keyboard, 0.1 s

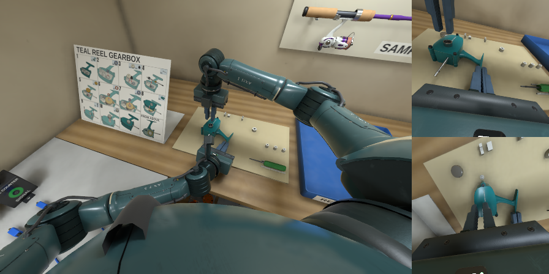R 17 403 460, 0 100 1, 91 1 -42, 12. L 69 450 355, 43 34 84, 89 0 -46, 2. Base. Head -20 49. Camera 479, 0 75 66, 100 0 0

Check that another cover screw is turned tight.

R> d7 w6 q11
